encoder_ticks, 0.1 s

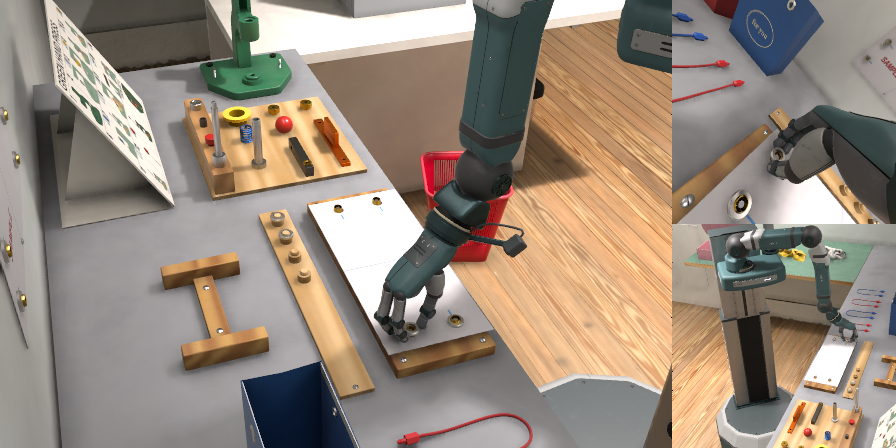R joints -65 76 101 -34 0, 260 469 24, 0 1 -100, 42 91 1, 20, tips 16 29 124, 24 64 126, 7 64 125. Torso joints 873. Base. Camera -135 1216 811, 46 -66 -59, -82 -57 0
1306,2909,3200,1659,2049,20,16,29,124,24,64,126,7,64,125,873,0,0,2048

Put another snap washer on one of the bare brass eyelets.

1307,2911,3198,1658,2048,26,16,26,124,24,66,126,7,67,125,873,0,0,2048
